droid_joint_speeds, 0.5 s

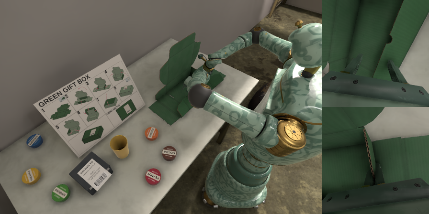R joints 83 48 -98 105 -149 82 53, 517 -240 919, 36 -7 -93, -16 -99 1, 3. L joints 106 4 -122 89 -114 54 -21, 510 -44 957, 33 -20 -92, -93 12 -36, 70. Torso joints 365. Base. Camera 244 724 1835, 32 -53 -79, -86 -50 -1

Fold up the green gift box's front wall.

[0.01, 0.01, 0.00, 0.02, -0.01, 0.01, 0.01, 1.00, 0.23, 0.42, -0.04, 0.73, -0.08, 0.04, 0.20, 0.36, -0.002, 0.000, 0.000, 0.000]
